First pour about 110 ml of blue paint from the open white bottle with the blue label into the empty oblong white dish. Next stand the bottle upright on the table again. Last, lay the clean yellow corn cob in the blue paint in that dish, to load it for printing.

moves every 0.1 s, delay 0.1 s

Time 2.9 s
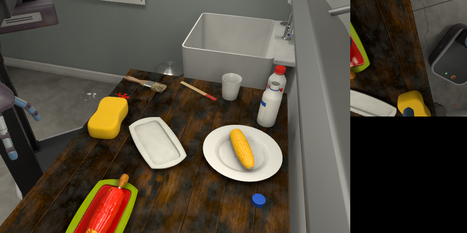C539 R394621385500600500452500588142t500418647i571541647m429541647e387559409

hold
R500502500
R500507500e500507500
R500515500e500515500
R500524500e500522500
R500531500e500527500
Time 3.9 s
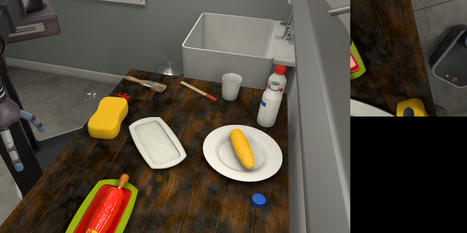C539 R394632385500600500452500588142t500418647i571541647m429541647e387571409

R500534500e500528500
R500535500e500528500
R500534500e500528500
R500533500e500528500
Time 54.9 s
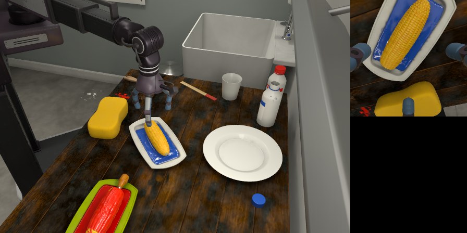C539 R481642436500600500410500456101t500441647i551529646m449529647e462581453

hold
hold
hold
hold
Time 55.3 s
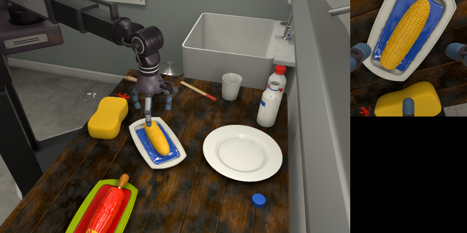C539 R481642436500600500410500456101t500441647i551529646m449529647e462581453

done
